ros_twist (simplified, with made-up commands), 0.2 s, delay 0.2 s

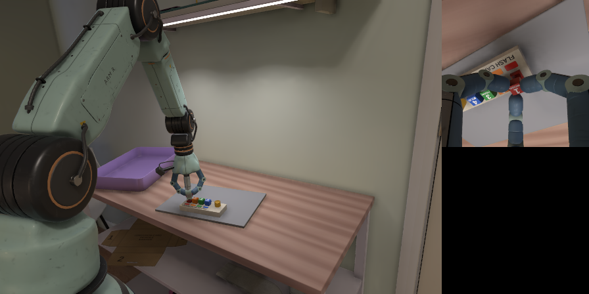R 443 178 49, 1 -1 -100, 73 68 0, 15, tips 0 -16 133, 13 8 132, -14 8 133. Base. Camera -174 -452 476, 75 59 -29, 60 -80 -7

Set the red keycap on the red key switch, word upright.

twist: {linear: {x: -0.004, y: 0.004, z: -0.023}, angular: {x: 0.00, y: 0.00, z: 0.05}}
gripper: {position: 0.001}
thumb: {thumb_x: 0.000, thumb_y: 0.000, thumb_z: 0.000}
index: {index_x: 0.000, index_y: 0.000, index_z: 0.000}
middle: {middle_x: 0.000, middle_y: 0.000, middle_z: 0.000}
cmd_vel: {linear: {x: 0.000, y: 0.000}, angular: {z: 0.00}}
